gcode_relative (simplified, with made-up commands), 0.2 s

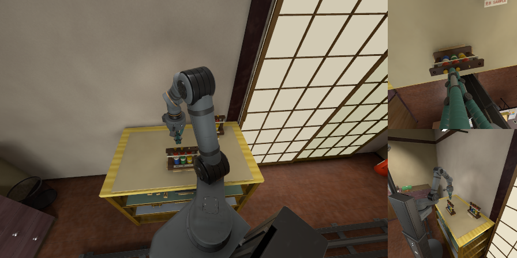R 467 -165 236, 1 -1 -100, -5 -100 1, 2. Base. Camera -1 116 865, 54 -47 -70, -65 -76 0

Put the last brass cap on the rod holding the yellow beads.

G91 G1 X-1.1 Y-42.6 Z-9.7 A-0.2 B-0.5 C6.4 S25.1
